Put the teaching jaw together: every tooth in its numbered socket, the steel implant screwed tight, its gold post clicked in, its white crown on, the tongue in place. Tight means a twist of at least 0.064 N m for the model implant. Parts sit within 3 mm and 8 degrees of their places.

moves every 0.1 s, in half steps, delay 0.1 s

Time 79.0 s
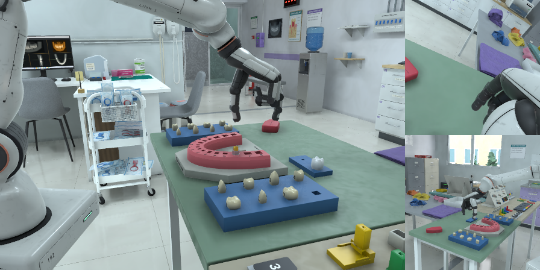C517 R538547465500600509600500501058t522512677i522620678m509562605r486557594l469555584e412464408

R550500626508522497500t500503500i500499500m500500501r500500501l501500500
R550498623506522498500t500505500i500498500m499500500r499500500
R546498614506522498500t500502500i500504500m500500501r500500501
R542500606506520498500l500500501
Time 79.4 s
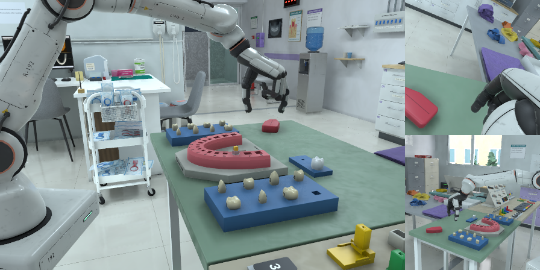C517 R550548493502599512599500483053t521514677i522615678m509562605r486557594l470555584e428473424

R539506596506516498500m500500501
R535520587506514498500
R530532571506512498500
R516548541
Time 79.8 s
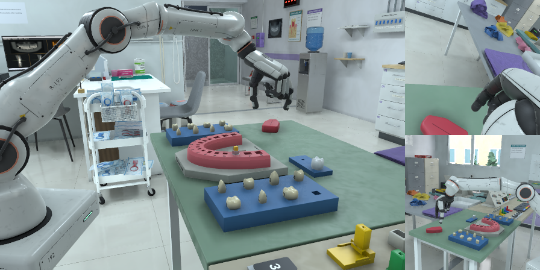C517 R558551514504599515596501470054t521514677i521618678m509562606r486557594l470555585e442490440

R505552514503502498500
R498532501
R498508497
hold
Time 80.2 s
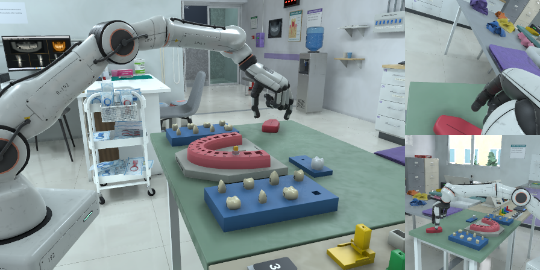C517 R559560518505599516595501468054t521514677i522618678m509562606r486557594l470555585e445497445

hold
R499506498t500503500i500497500
R497514500t500505500i500496500
R497520500i500496500
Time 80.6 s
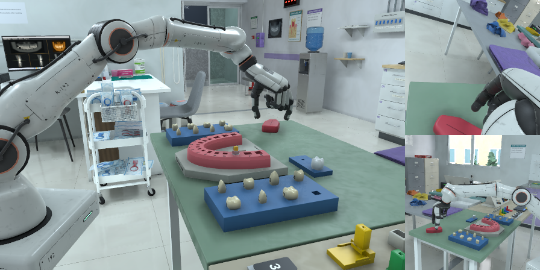C517 R560561517505598517595500469052t522516677i522616678m509562606r486557594l470555585e445496444

R499518498t500504500i500495500
R499516498t500504500i500495500
R499518498t500504500i500495500
R497518500t500504500i500494500
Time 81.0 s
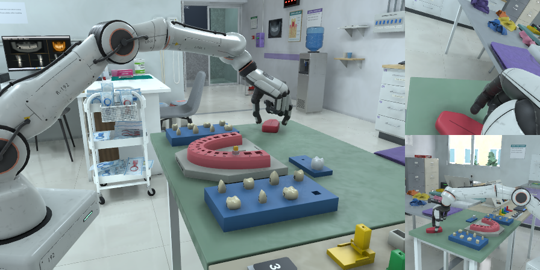C517 R560565517505598517595500469043t522521677i522610678m509562606r486557594l470555585e445497445

R499516498t500504500i500494500
R499508498t500504500i500494500
Rt500505500i500494500
Rt500505500i500494500
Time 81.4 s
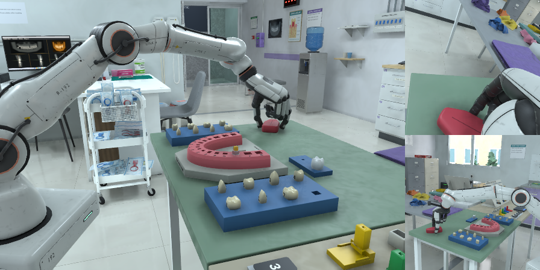C517 R560569518505599517595500469035t522526677i522603678m509562606r486557594l470555585e445497445

Rt500501500i500498500
Rt500507498i500492498m500500499r500500499l500500499
Rt501514497i501486496m500499495r500500496l501500496
Rt501520496i502481495l501501496
Ri502482496m500500495r500500496l501501496
Rm500500495r500500496l501501496
